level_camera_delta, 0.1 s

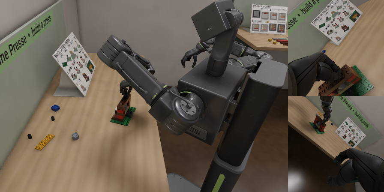R 319 536 1159, 0 100 0, -100 0 1, 40, tips 13 13 105, 20 65 105, 5 65 105, -9 34 55, -18 33 50. L -48 616 919, 0 100 0, 97 0 -24, 0, tips 12 -34 105, 20 -42 105, 5 -42 106, -8 -34 55, -18 -33 50. Base. Camera 737, 4 56 83, 100 -8 0

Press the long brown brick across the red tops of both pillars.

R500500500500500500499t500500500m500501501r500500500l501500499 L500513500500500500500t502482492i497508496m499509495r500500497l501500498 B500500500
